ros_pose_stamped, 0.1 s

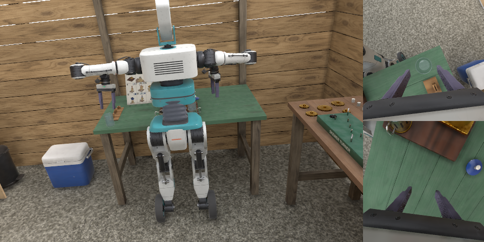R 380 -300 838, 0 0 -100, 97 26 0, 76. L 205 491 879, -25 6 -97, 25 97 0, 86. Base. Camera -1606 -115 1619, 89 4 -45, 0 -100 -10
right_pose: {position: {x: 0.3802, y: -0.2997, z: 0.8381}, orientation: {x: 0.609, y: 0.793, z: -0.001, w: 0.001}}
right_gripper: {position: 0.0757}
left_pose: {position: {x: 0.2052, y: 0.4911, z: 0.8794}, orientation: {x: -0.127, y: -0.984, z: -0.016, w: 0.127}}
left_gripper: {position: 0.0862}
base: {forward: 0.0000, left: 0.0000, turn_left: 0.000}

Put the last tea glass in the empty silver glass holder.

right_pose: {position: {x: 0.3801, y: -0.2994, z: 0.8381}, orientation: {x: 0.608, y: 0.794, z: 0.000, w: 0.001}}
left_pose: {position: {x: 0.2022, y: 0.4921, z: 0.8654}, orientation: {x: -0.127, y: -0.984, z: -0.016, w: 0.127}}
base: {forward: -0.0002, left: 0.0000, turn_left: 0.000}
